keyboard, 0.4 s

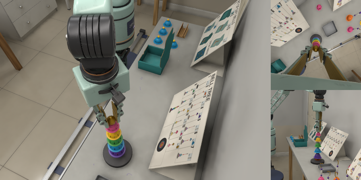R -86 613 344, 0 100 1, -88 0 -48, 28. Base. Camera 935, -1 80 60, 100 1 0

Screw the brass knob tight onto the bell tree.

> x10
